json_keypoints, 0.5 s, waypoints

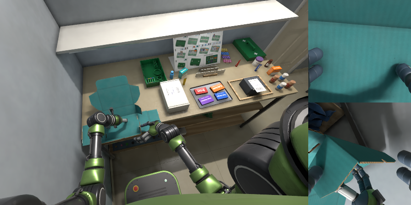R 411 -1 870, 17 79 -59, -84 43 33, 94, tips 0 -57 146, 12 55 146, -12 55 146. L 524 134 821, 27 4 -96, 2 -100 -3, 92, tips 0 56 145, 12 -54 147, -12 -54 146. Base. Head -13 58. Camera 98 -16 1706, 51 -12 -85, -23 -97 0
{"right": {"points": [390.9, -95.7, 941.3, 459.3, -25.9, 851.3, 363.0, 23.0, 888.5], "thumb": [0.0, -56.6, 145.9], "index": [11.5, 54.8, 146.4], "middle": [-11.5, 54.8, 146.4]}, "left": {"points": [490.7, 129.7, 936.1, 524.6, 78.0, 818.9, 522.6, 190.4, 822.7], "thumb": [0.0, 55.6, 145.1], "index": [11.5, -53.6, 147.2], "middle": [-11.5, -54.4, 146.4]}, "base": [0.0, 0.0, 0.000], "head": [-0.230, 1.018]}

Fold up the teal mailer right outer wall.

{"right": {"points": [378.1, -221.9, 916.3, 419.2, -132.6, 825.6, 329.0, -99.5, 894.1], "thumb": [0.0, -58.1, 145.3], "index": [11.5, 56.8, 146.4], "middle": [-11.5, 56.8, 146.4]}, "left": {"points": [474.2, 146.2, 995.7, 506.0, 88.5, 877.9, 453.6, 200.3, 873.7], "thumb": [0.0, 62.2, 145.4], "index": [11.5, -61.1, 146.6], "middle": [-11.5, -61.3, 146.6]}, "base": [0.8, -0.2, 0.000]}
